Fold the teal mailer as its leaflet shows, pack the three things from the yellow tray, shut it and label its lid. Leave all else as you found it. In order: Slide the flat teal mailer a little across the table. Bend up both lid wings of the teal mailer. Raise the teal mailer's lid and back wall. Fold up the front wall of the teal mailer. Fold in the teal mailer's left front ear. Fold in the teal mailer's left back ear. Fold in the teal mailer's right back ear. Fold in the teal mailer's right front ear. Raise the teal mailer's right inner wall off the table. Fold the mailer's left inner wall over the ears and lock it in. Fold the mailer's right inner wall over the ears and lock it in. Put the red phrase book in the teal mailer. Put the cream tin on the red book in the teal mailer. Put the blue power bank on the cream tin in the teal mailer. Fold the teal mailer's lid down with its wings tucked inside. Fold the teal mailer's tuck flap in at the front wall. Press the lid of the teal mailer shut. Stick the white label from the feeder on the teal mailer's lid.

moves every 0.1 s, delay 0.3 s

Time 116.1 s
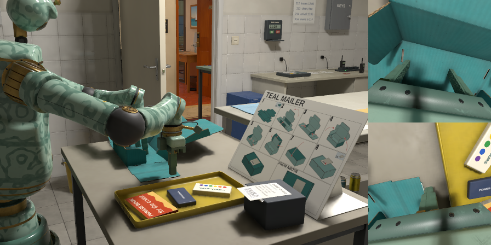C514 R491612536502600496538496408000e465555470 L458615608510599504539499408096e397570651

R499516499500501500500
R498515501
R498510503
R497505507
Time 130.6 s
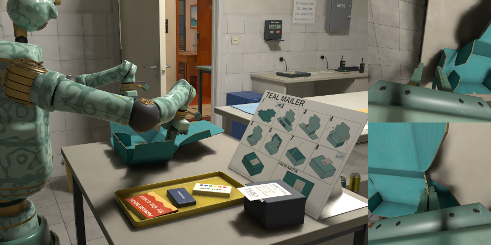C514 R485605575475597507558521421002e471556505 L443596651510596476537474411046e368563677

R495505502497509490500e499504497 L508507479472500489500e489530486
R493506501499509486500 L511508474474500490500
R492507500501509482500 L513507471476500490500
R491508500502509479500 L514506467477498489500
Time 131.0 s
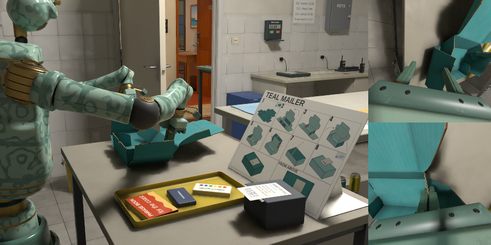C514 R484605576483598504551512415002e471555505 L445596644524577441529437428067e362575673

R490510499504509479500 L513504467480497490497
R490511498506507480500 L510502474489497494500
R490511498507505481500 L507500482499497498500
R491511498507503483500 L505500487508496501500
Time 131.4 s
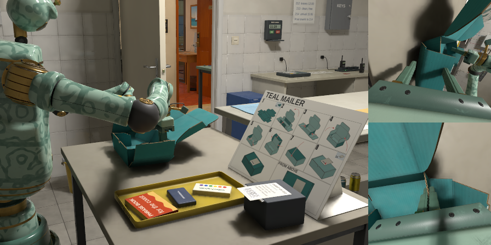C514 R481606577513599507540501408002e471556500 L450599632535547419518412456067e361587663

R492511498506500486500 L504500490513495503500
R494508498503499493500 L502499495510497502500
hold
R498505500
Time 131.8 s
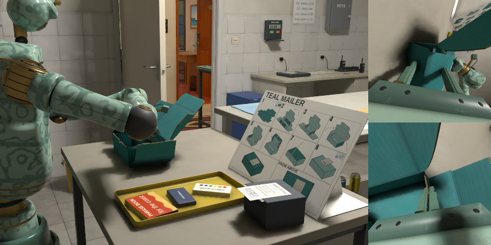C514 R477608576544588516534500406002e469562496 L453599625541547422518412456064e361588662

hold
L500500499502499500500
L502501496509497502500e502499499
L504502494517494503503
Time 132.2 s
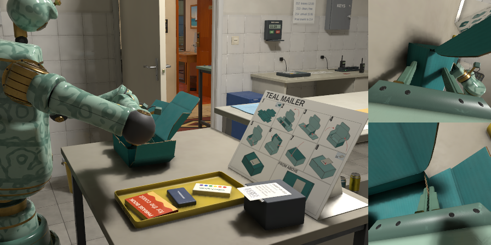C514 R477608576548586518534500406002e469562496 L454598624541552426520415451064e361588663

L504502494518494503500
L502502497516494502500
L502503497515495501500
L502504497515496500500
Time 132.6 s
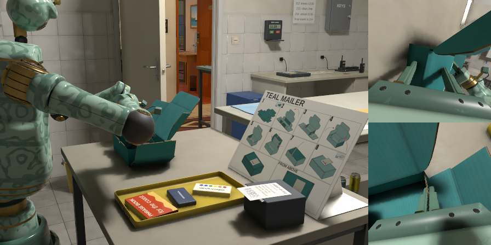C514 R477608576549586518534500406002e469562496 L455599622544567440526427437067e362586663

L501505498516496499500
L500506499517495498496
L501507499517495498500
L501507499517495498496
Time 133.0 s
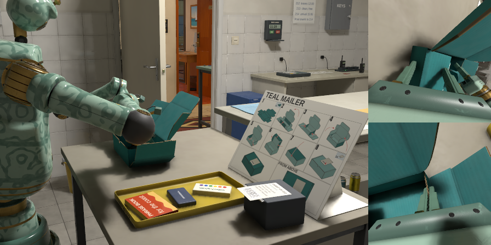C514 R477608576549586518534500406002e469562496 L455600621548578460531442425067e365584664

L500506500516496499500
L500506500513498500496
L500506501512499500500
L500506501513499501495
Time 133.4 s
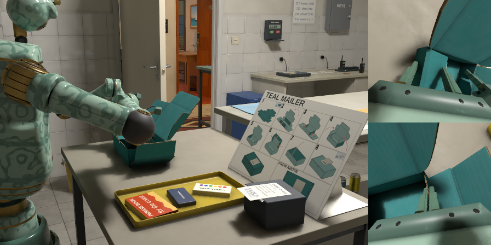C514 R477608576549586518534500406002e469562496 L455603621552584484536462415059e368585662

L499507502513499501500
L500507502512499501497
L499507503514500502500
L499506504516500504497
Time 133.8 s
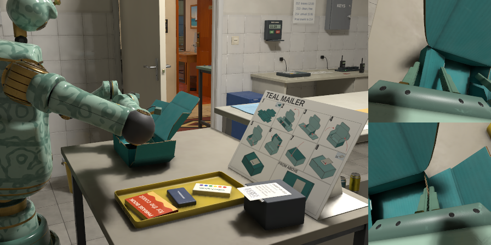C514 R477608576549586518534500406002e469562496 L455605621552585502538479410050e372585660

L499506504516500504500
L499505504516500504500
L498505504516500504500
L498504504516500503493
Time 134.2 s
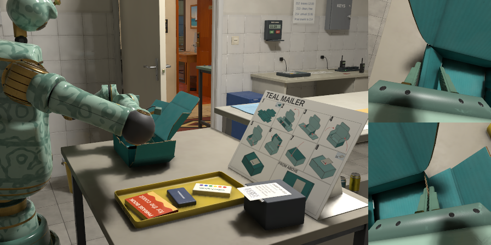C514 R477609576549586518534500406002e469562496 L455607623549585521539500408045e377585657

L498502504511501501500
L499500503504501498493
L498499504502501496500
L498499505502501496493
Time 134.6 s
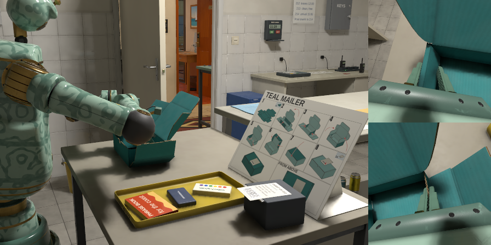C514 R477609576549586518534500406002e469562496 L454609624546580538538521410038e380585653

L498499506503501496500
L498499506503500497493
hold
L499500503502500500493
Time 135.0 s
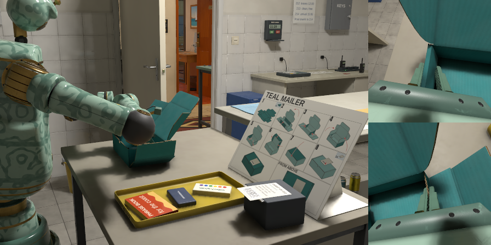C514 R477609576548586518535500406002e469562496 L453608625552577538537519409029e377585656

hold
L500501501501499500493
L500501501501499500500
hold
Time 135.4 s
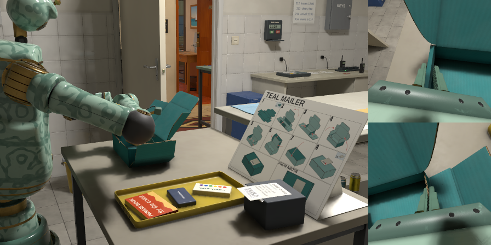C514 R477609576548586518535500406002e469562496 L453607626553575538537520409018e376585657

hold
L500501501502499501494
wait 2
L500505502503500501507
L500508502
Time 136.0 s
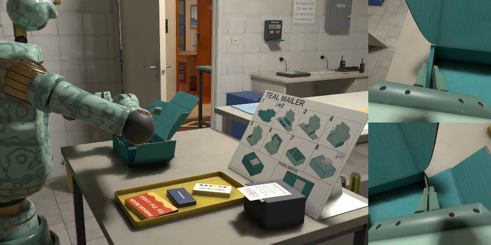C514 R477609576548586518535500406002e469562496 L453607626554575538538518409015e376585657

L500511502503499501500
L500514502
L500516501501499502507
L500517501
L500516501501500503507
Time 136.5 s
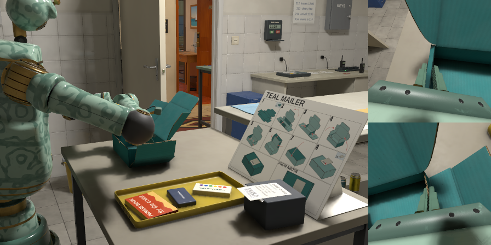C514 R477609576548586518535500406002e468562496 L453608626555574539538519409017e376585658

L500516501
L500513501502499503507
hold
hold
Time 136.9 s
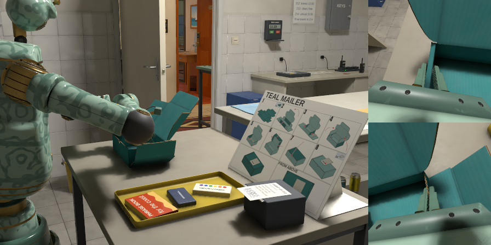C514 R477609576548586518535500406002e469562496 L453610626555574538538518409019e375585658

L501510500502499501509
hold
hold
hold
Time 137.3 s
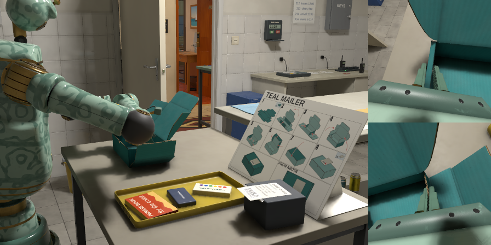C514 R477609576548586518535500406002e469562496 L453611626554575538537519409019e375585658

L501509500
hold
L501509500502499500510
L501509500502499500504
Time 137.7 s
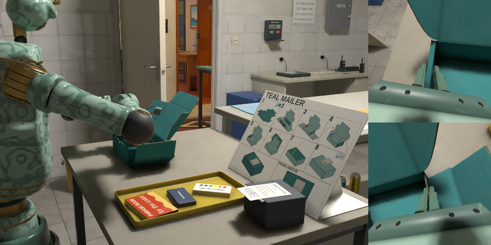C514 R477609576548586518535500406002e469562496 L453611626553576538537519409019e375585658

L501508500502499500496
L502507500502499499496
L502506500
hold
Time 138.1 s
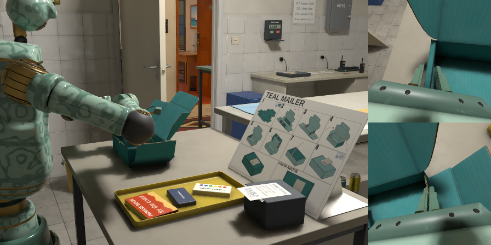C514 R477609576548586518535500406002e469562496 L452612627552576538537520409023e375586657

L502506501501499498496
L502507501
hold
hold
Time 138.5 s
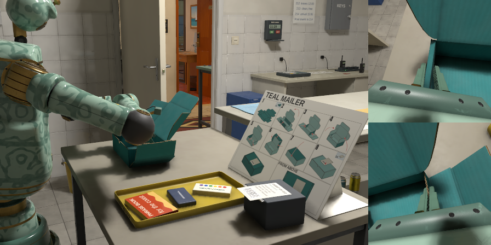C514 R477609576548586518535500406002e469562496 L452612626552576538537520409020e375586657

hold
hold
L501508501502500499515
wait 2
L502507500502499499500
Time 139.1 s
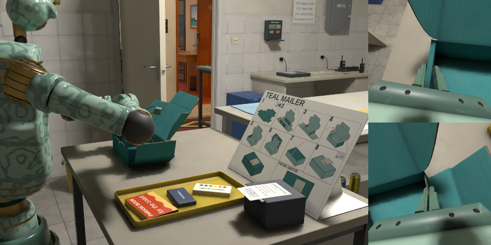C514 R477609576548586518535500406002e469562496 L452612626553576538538519409025e375586657

hold
L502507500
hold
hold
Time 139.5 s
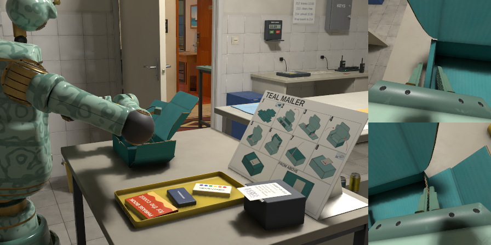C514 R477609576548586518535500406002e469562496 L452612627552576539538520410034e375586657

R501503498499495503528 L503502498491500494494
R503502497499490504500 L503497497482499490500
R505498497499487503500 L503497499486499491494
R503495496499488503500 L501500500
R498487494500493502500 L500502499499500498494
R492478493500498501510
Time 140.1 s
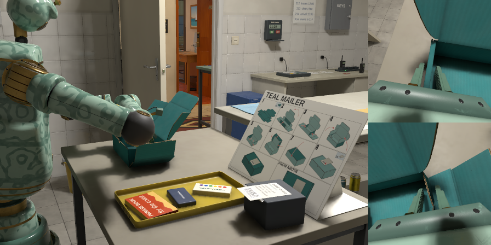C514 R478609575544587522543500410030e468561491 L453611626557578527539503408022e371585661

R490468490501500504500 L499502500500500500494
R492462485503501510500
R501463479505503518500 L500502500500500499497
R510466476508504526530
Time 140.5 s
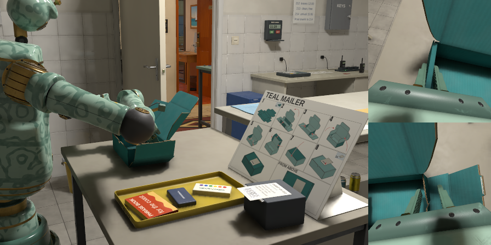C514 R476602572539588525552502414040e469556487 L453611626559577525539500408012e370584662

R516473472511503529500 L500502500501500499497
R519483467514501528500
R522500461517499525500
R524515459520497522500
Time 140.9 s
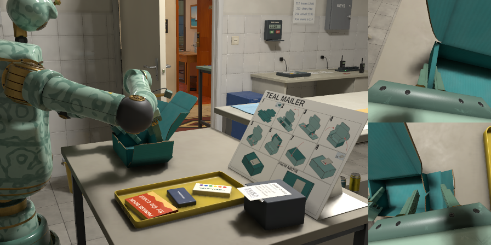C514 R477587563513593533544524414070e467547471 L453611626559577524539499408010e370584662

R520527466522496518500
R513533479523497515500
R505533494520499511500
R499528505515500506500
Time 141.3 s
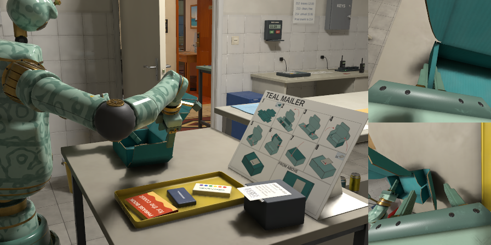C514 R487589547480581556532559426070e457551455 L453611626559577525538500408009e370584662

R497516506508500503500
R498505503
hold
R500500500500500499500
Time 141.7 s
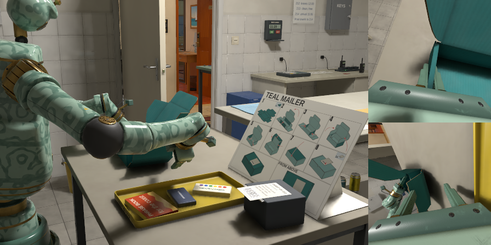C514 R489602545469559574523580445070e454559455 L453611626559577525539500408009e370584662

R500500500
hold
R498500501
R492500506502500501500
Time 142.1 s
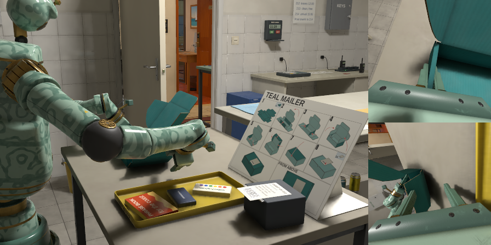C514 R489602545469559575523581446070e453559455 L453611626559577525539500408009e370584662

R486499512504501502500
R487497516505501503500
R491494518506500503497
R492493519507500503497
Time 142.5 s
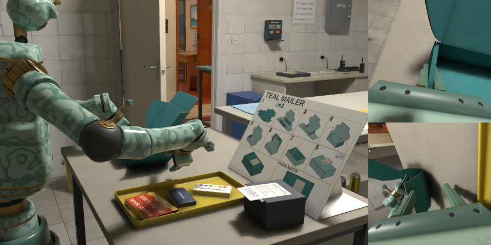C514 R486602547468557576522582448070e453560454 L453611626559577525538500408009e370584662

R491494520507500502500
R491497521505500502500
R491500522504500502500
R490502523503500501500
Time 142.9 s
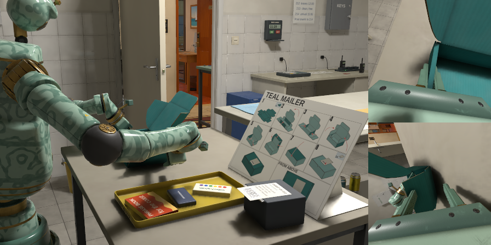C514 R482600554467548581518587455067e453563457 L453611626559577525538500408009e370584662

R489502524503500501497
R490501523503502501500
R492501521502504499500
R493500518500503498500
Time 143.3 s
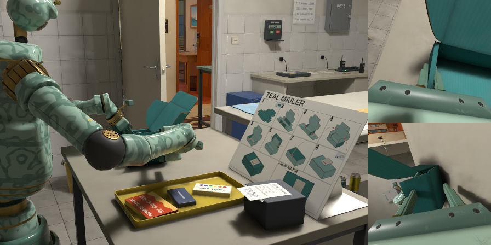C514 R478600564466543584516590461064e454568461 L453611626559577525538500408009e370584662

R494499514498503498500
R495498512493504495500
R495499509488505492500
R497500507484505490500
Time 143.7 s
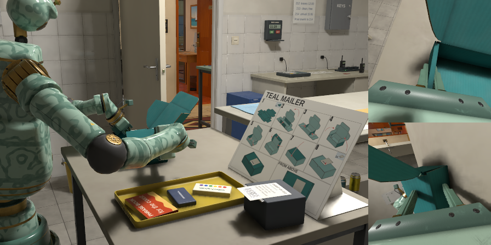C514 R475600572469541586516591462064e454569464 L453611626559577525538500408009e370584662

R497502505482505489500
R498502504485506488500
R499502504488505489503
R499503503489505490500
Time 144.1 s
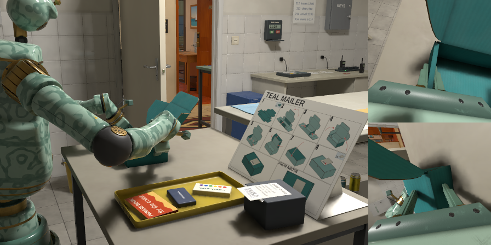C514 R473600576481560578523580444064e459562466 L453611626559577525538500408009e370584662

R499504503489505490500
R499505502489505488500
R500507502489505487496
R500507502489505486500
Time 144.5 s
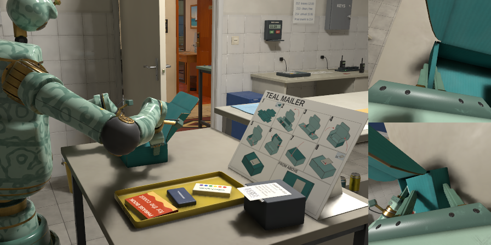C514 R472601577498574567529564429067e463559470 L453611626559577525538500408009e370584662

R500507501489505486496
R500506500490504488500
R501506499490503490495
R501505498490502491500
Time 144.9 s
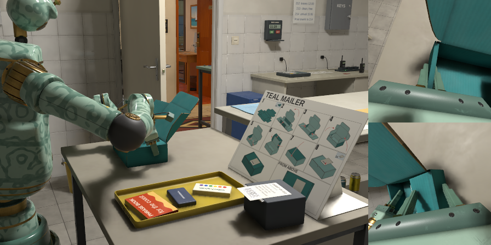C514 R472603578518582554535546418060e466560478 L453611626559577525539500408009e370584662

R500505498490501492496
R500506498490501492500
R501507498490501492500
R501507498488500492500
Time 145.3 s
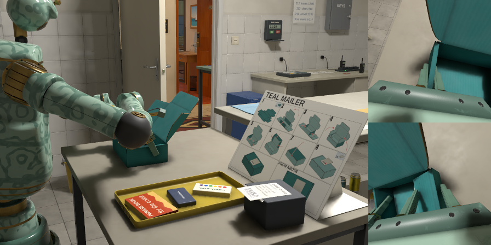C514 R472605578533585541537528411051e468560485 L453611626559577525539500408009e370584662

R501506497486500491496
R501505496486500491500
R502505496486500491500
R502505496485500491500
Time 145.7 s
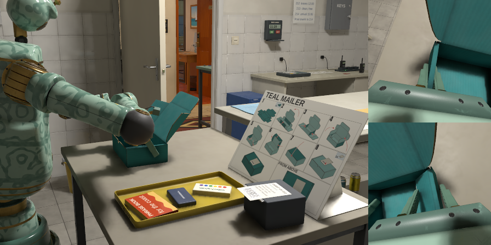C514 R473607577544586527538509408047e469560494 L453611626559577525539500408009e370584662

R502504496486500491493
R501502496492500493500
R501500496499499495493
R501498495501499496500
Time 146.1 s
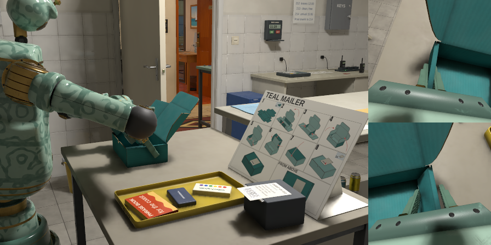C514 R473609576556582510538485409040e470559505 L453611626559577525539500408009e370584662

R502498494501500496493
R503498495501500495500 L500502501
R503499495501499495493
R503498496
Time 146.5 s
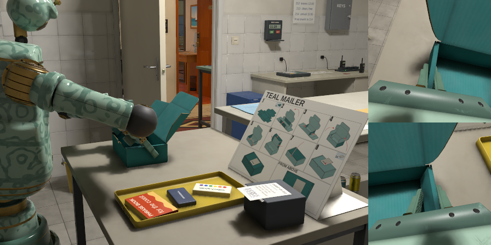C514 R473609574562578508538480410031e470560504 L453611625559577524538500407009e370584662

R501499497499501499493
hold
R500501499499500500493
hold
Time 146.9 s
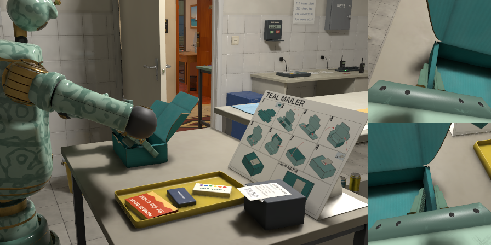C514 R474608573565575511538480410019e470560502 L453611625559577524538500408009e370584662

R501501499
hold
R501500499498501499494
hold
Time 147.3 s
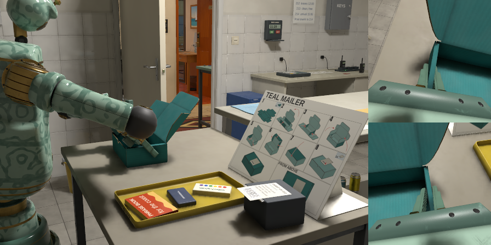C514 R474608573565575512538481410016e469560501 L453611625559577524538500407009e370584662

hold
R501504499497501498507
R501508499
R501510499
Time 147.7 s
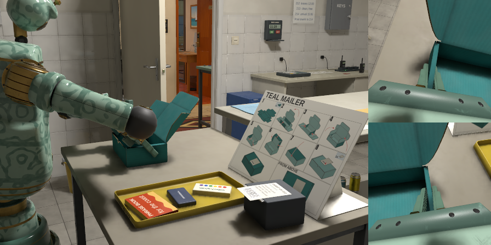C514 R474608573564576513539482410015e470560501 L453611625559577524538500407009e370584662

R501513499498501500507
R501515499
R501515499497501500507
R500515499e499503506
